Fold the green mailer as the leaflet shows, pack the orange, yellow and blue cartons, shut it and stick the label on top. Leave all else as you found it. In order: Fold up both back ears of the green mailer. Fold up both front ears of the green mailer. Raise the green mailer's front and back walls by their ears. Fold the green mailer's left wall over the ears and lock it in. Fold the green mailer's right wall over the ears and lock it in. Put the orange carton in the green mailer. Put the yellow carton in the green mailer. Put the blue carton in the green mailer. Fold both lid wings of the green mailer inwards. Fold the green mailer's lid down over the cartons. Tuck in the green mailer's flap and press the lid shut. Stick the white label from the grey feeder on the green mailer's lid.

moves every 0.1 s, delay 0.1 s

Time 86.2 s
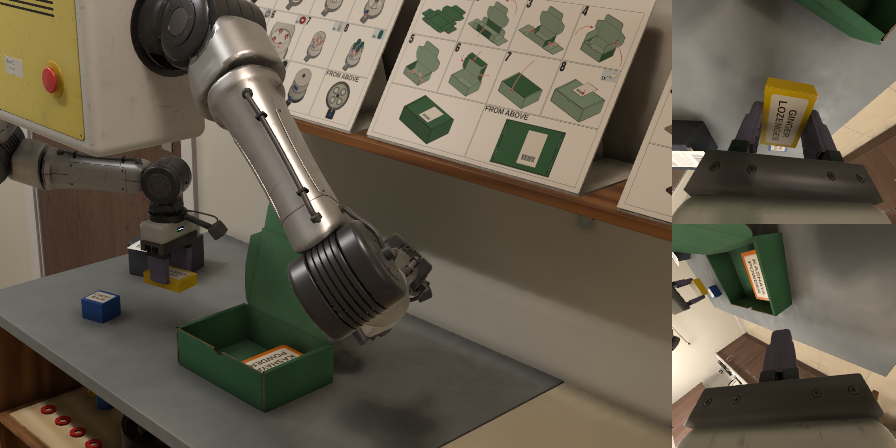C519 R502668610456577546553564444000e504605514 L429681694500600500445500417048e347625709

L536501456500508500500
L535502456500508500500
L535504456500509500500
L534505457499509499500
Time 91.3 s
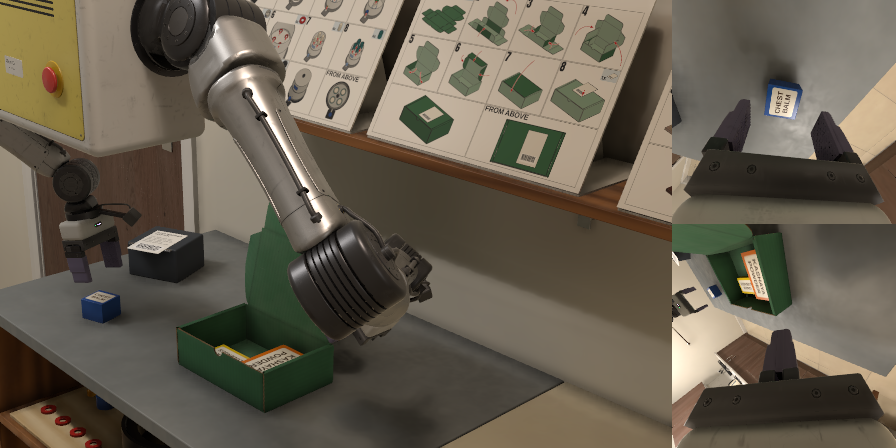C519 R502668610456577546553564444000e504605514 L390688715518598491451501413076e320589722

L501525499
L501533499
L500533500500500500487
L499529501
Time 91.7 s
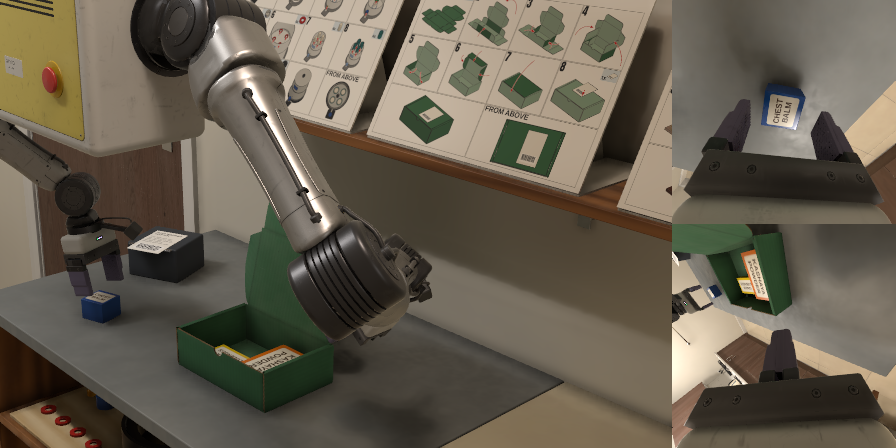C519 R502668610456577546553564444000e504605514 L391696715518598490451500413076e322596719

L500523501
L500513500
hold
hold
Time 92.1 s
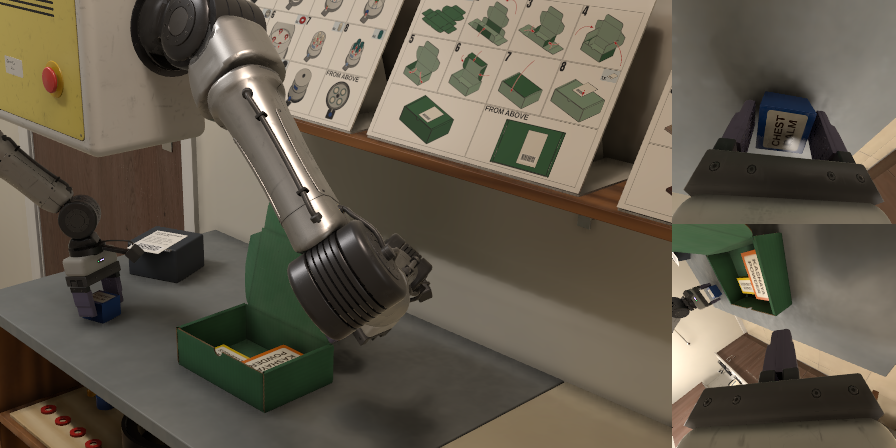C519 R502668610456577546553564444000e504605514 L391706715518598490451500413063e325603716

L500499501500500500460
L500500500500500500460
L500500500500500500460
L500500500500500500490
